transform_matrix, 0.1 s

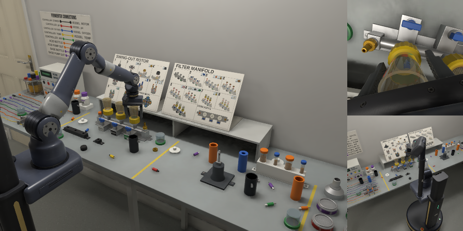R 585 -58 125, 0 0 -100, -49 87 0, 73. Base. Camera -588 -1071 853, 76 48 -43, 53 -85 -1
matrix: -0.875 -0.485 -0.001 0.585 -0.485 0.875 0.001 -0.058 0.000 0.002 -1.000 0.125; gripper: 0.073
base: 0.000 0.000 0.000

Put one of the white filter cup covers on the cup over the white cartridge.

matrix: -0.874 -0.485 -0.001 0.586 -0.485 0.874 0.002 -0.059 0.000 0.002 -1.000 0.155
